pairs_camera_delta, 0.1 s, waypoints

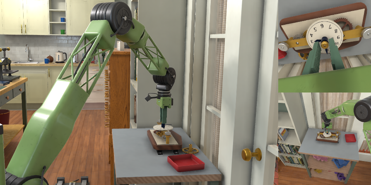R 122 155 1606, -1 99 16, -18 -16 97, 23. Base. Camera 526, 1 -99 -16

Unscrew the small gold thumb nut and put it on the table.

position x=+0 y=+0 z=+1 rotation rx=-0.4 ry=+28.1 rz=+4.7 | base forward=+0 left=+0 turn_left=+0.0
